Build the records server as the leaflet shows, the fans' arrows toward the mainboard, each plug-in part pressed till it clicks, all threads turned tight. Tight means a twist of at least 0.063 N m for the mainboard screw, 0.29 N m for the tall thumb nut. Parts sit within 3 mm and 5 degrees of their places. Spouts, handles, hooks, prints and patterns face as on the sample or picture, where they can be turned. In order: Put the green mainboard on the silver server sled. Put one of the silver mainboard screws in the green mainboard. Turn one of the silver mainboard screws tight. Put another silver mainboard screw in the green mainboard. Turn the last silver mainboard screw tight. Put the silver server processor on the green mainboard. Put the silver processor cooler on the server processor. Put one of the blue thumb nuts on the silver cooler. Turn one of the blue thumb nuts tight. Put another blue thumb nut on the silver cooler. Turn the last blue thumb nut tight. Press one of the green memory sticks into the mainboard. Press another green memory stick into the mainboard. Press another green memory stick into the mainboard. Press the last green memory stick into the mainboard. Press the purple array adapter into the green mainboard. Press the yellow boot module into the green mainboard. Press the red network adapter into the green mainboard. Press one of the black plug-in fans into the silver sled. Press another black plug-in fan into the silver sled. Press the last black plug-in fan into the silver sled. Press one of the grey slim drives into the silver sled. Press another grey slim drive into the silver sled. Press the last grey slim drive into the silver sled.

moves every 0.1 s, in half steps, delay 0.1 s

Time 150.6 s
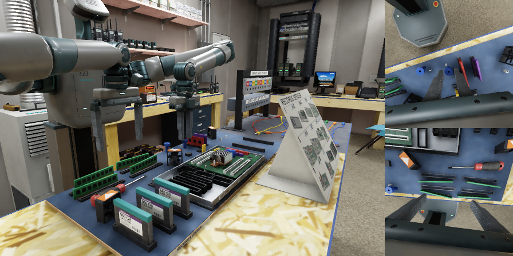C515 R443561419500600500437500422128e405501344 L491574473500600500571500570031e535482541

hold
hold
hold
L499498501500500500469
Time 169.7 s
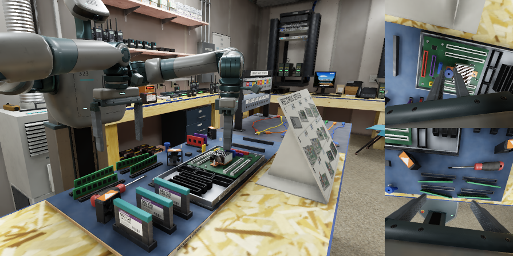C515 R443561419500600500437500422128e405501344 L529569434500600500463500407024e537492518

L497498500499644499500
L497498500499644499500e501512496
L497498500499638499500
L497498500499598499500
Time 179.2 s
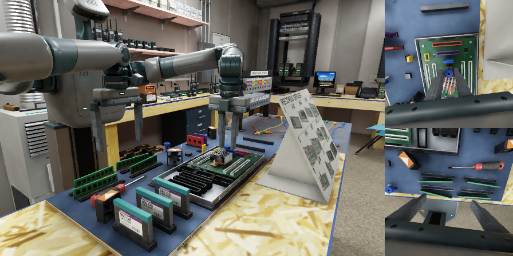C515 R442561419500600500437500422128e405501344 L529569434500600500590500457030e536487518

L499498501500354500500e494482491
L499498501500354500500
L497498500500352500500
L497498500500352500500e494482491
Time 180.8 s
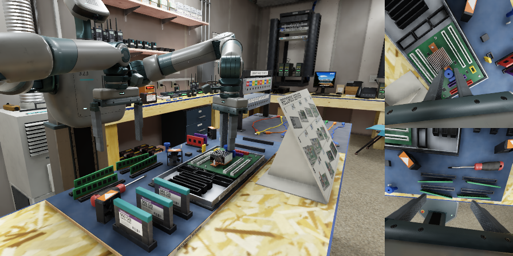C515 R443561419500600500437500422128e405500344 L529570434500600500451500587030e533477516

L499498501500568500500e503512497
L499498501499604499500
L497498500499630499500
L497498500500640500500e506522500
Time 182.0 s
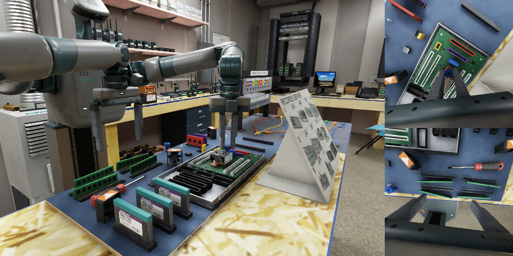C515 R443561418500600500437500422128e405500344 L529569434500600499599500486024e536487518

L499500501501644499500
L500500503500644497500e503516497
L500500503500644497500
L500500503500644497500
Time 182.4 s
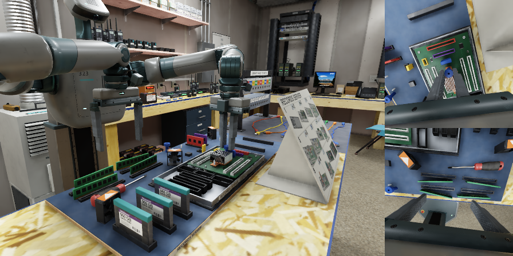C515 R442561419500600500437500422128e405501344 L529570434499600500563500423024e536489518

L500500503499644499500e503518500
L500500503499644499500
L499500501499646499500e501512499
L500500500499646499500
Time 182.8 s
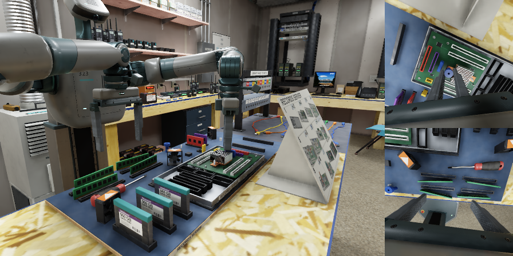C515 R442561418500600500437500422128e404501344 L528570434500600500483500401024e537491518

L500500500499644499500
L500500500499644499500e501514496
L500500500500644500500
L500500500500636500500
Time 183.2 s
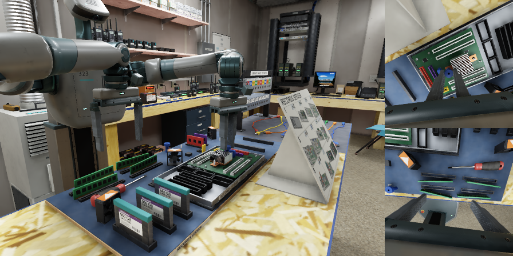C515 R442561419500600500437500422128e405501344 L529570434500600500415500448024e537493518

L500500500500598500500e501508501
hold
hold
hold
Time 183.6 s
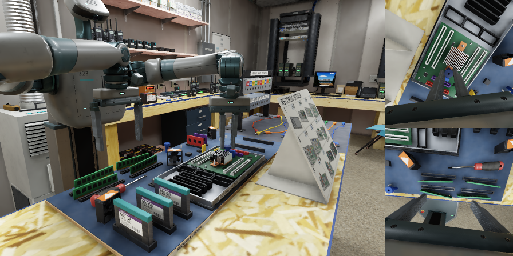C515 R442561419500600500437500422128e405501344 L529570434500600500400500498024e537494519

hold
hold
L497498500499502499510
L497496500499494499507
L497496500500454500500
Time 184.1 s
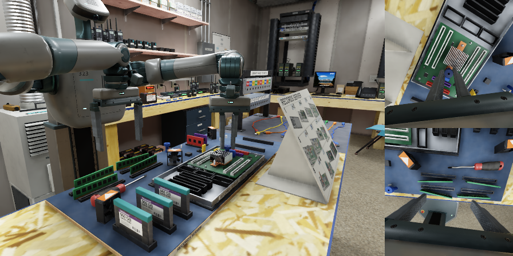C515 R442561418500600500437500422128e404501344 L529570434500600500400500499034e537494519

L499494501500410500500
L499494501500376500500e499490499
L499496501500364500500
L497496500500360500500e497486494
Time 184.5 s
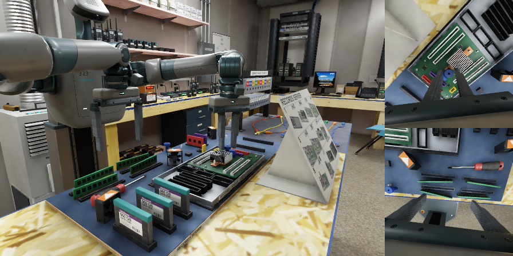C515 R443561418500600500437500422128e405501344 L529569434500600500409500458034e537494519

L497498500500360500500
L497498500500360500500e497488494
L499498501500360500500
L499498501500360500500e497488494
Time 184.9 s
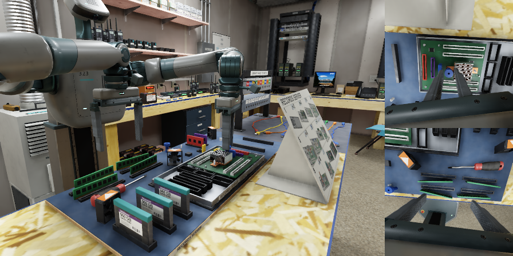C515 R443561418500600500437500422128e405501344 L529569434500600500469500405031e537491518

L499498501500360500500
L499498501500360500500e496484493
L497498500500360500500
L497498500500360500500
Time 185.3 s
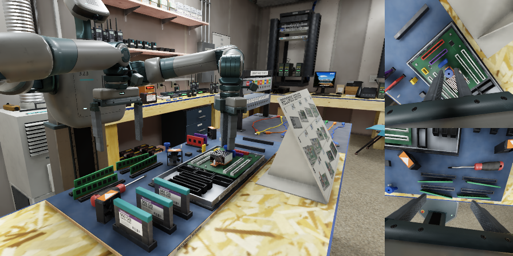C515 R443561419500600500437500422128e405501344 L529569434500600500549500413031e537489518

L497498500500360500500e497490494
L499498501500360500500
L499498501500360500500e494480491
L499498501500358500500
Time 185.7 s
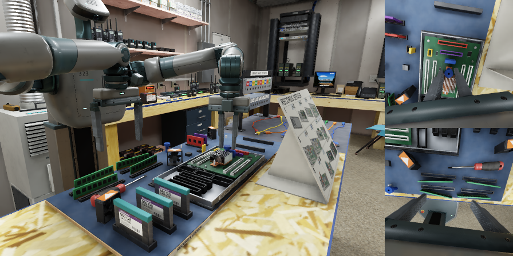C515 R443561418500600500437500422128e405500344 L529569434500600500597500477031e536487518

L499498501500356500500
L497498500500354500500e494482491
L497498500500354500500
L499498501500352500500
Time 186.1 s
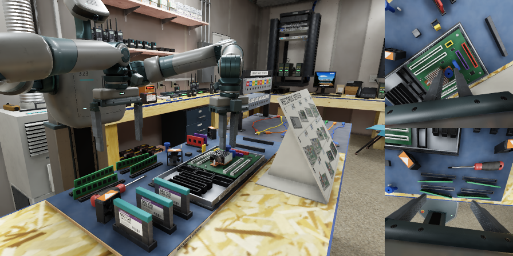C515 R442561419500600500437500422128e405501344 L529569434500600500582500558031e535483517

L499500501500352500500e494484491
L499502501500352500500
L499502501500352500500e493480490
L497500500499368499500
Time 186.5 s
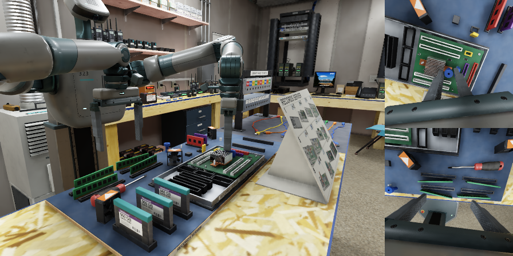C515 R443561419500600500437500422128e405501344 L529570434500600500508500600031e534480516

L496498501499410499500
hold
L499498501
hold
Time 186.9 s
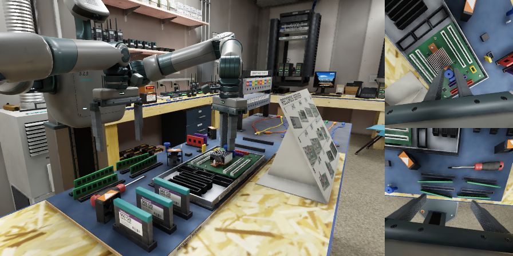C515 R442561418500600500437500422128e405500344 L528570434501600500450500587031e533477516

hold
L499498501499512501469
L499496501499528501500
L499496501500566500500e503512497
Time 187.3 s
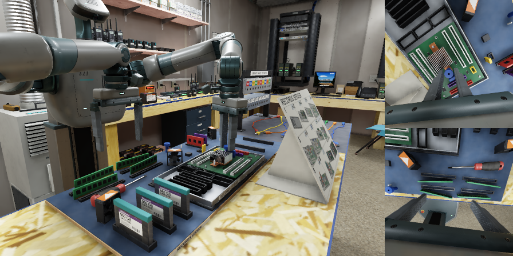C515 R443561418500600500437500422128e405500344 L529570434500600500451500587023e533477516

L499496501500602500500
L499496501500626500500
L499496501500636500500e506522500
L499496501500640500500
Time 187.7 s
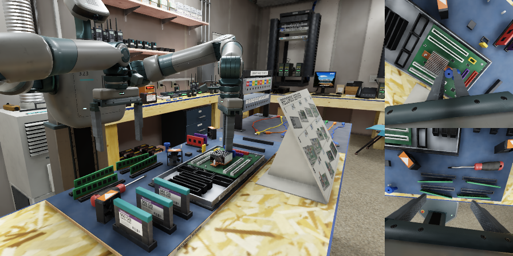C515 R442561418500600500437500422128e405501344 L529570434500600500506500600022e534481517

L497496500500642500500
L496496501500644500500e506522500
L497498503499642499500
L499498501499642499500e503514497
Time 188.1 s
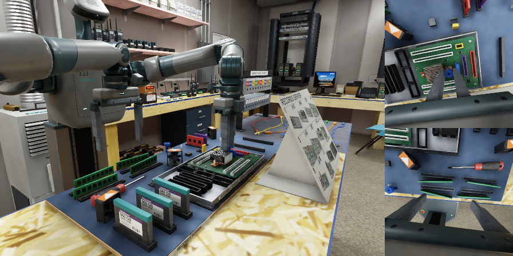C515 R443561418500600500437500422128e405500344 L529570434499600500570500571024e535483517

L499498501499642499500
L499498501500642500500
L499498501500642500500e504522499
L499498501500640500500
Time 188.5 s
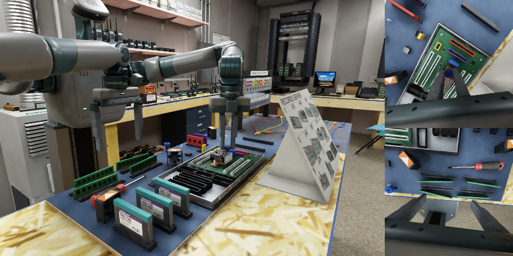C515 R442561418500600500437500422128e405501344 L529570434500600500600500497024e536486518

L499498501500640500500e503516497
L499498501500642500500
L499498501500642500500e503514500
L497498500500640500500
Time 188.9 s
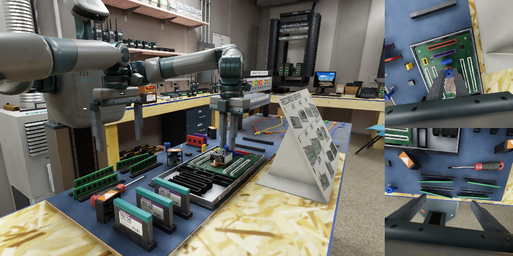C515 R443561419500600500437500422128e405501344 L529570434500600500566500425024e536489518

L497498500500640500500
L497500500500642500500e501514496
L499500501500634500500
L499500501500594500500
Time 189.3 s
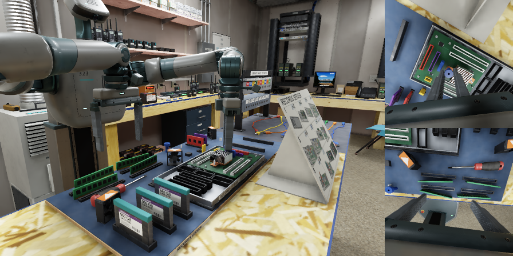C515 R443561419500600500437500422128e405501344 L529570434500600500491500400023e537491518

L497498503500552500500
hold
hold
L499498501
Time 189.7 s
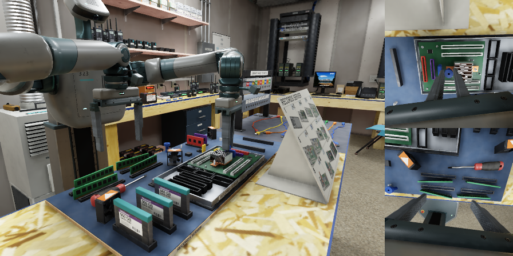C515 R442561418500600500437500422128e405501344 L529570434500600500452500412024e537492518

hold
R499498501500500500460 L499498501500502500510
R499498501500500500460 L499498501500502500508
R499498501500500500460
R499498501499500499460
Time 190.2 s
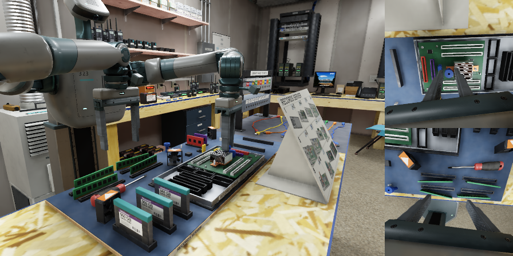C515 R443561418500600500437500422088e405501344 L529570434500600500451500413032e537492519

R497500500499500499460
R497500500500500500483
hold
R499498501 L497498500
